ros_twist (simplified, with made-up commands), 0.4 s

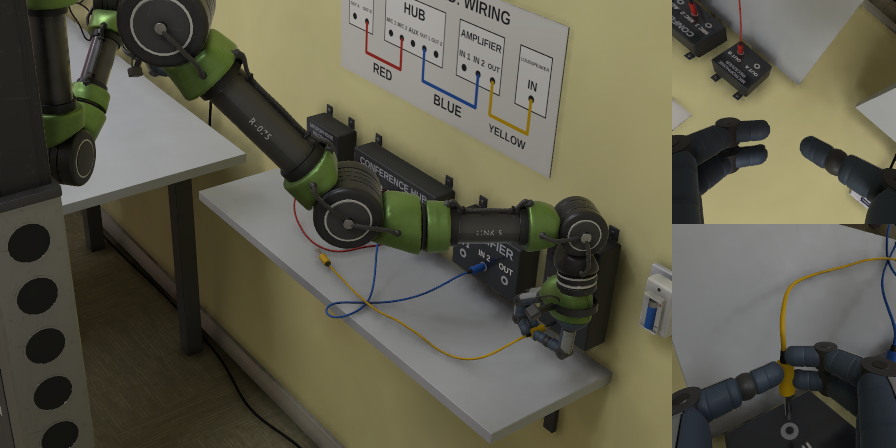R 552 -497 74, -6 52 -85, -3 85 52, 3, tips 0 -9 125, 12 9 129, -12 12 131. L 412 391 257, 72 -22 -66, -23 82 -53, 24, tips 0 22 129, 12 -20 131, -12 -20 131. Base. Camera -493 -1432 1070, 50 71 -50, 82 -57 1

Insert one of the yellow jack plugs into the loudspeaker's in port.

right_twist: {linear: {x: 0.021, y: 0.001, z: -0.002}, angular: {x: 0.00, y: 0.00, z: 0.00}}
right_gripper: {position: 0.000}
right_thumb: {thumb_x: 0.000, thumb_y: 0.000, thumb_z: 0.000}
right_index: {index_x: 0.000, index_y: 0.000, index_z: 0.000}
right_middle: {middle_x: 0.000, middle_y: 0.000, middle_z: 0.000}
left_twist: {linear: {x: 0.000, y: 0.000, z: 0.000}, angular: {x: 0.00, y: 0.00, z: 0.00}}
left_gripper: {position: 0.024}
left_thumb: {thumb_x: 0.000, thumb_y: 0.000, thumb_z: 0.000}
left_index: {index_x: 0.000, index_y: 0.000, index_z: 0.000}
left_middle: {middle_x: 0.000, middle_y: 0.000, middle_z: 0.000}
cmd_vel: {linear: {x: 0.000, y: 0.000}, angular: {z: 0.000}}
